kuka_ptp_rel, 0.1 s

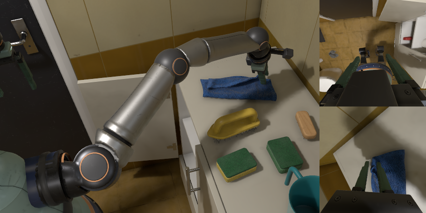R joints 120 45 123 42 41 54 50, 370 -787 879, 21 -32 -92, -78 52 -35, 23. L joints 135 4 -95 78 -46 97 -105, 346 -37 1084, 0 0 -100, 0 -100 0, 80. Torso joints 229. Camera -378 -351 1686, 67 -6 -74, -21 -97 -11

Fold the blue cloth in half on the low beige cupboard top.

R: PTP_REL {A1 -0.52, A2 -0.24, A3 0.05, A4 -0.55, A5 0.08, A6 -0.17, A7 0.52}
R: GRIP(27.0)
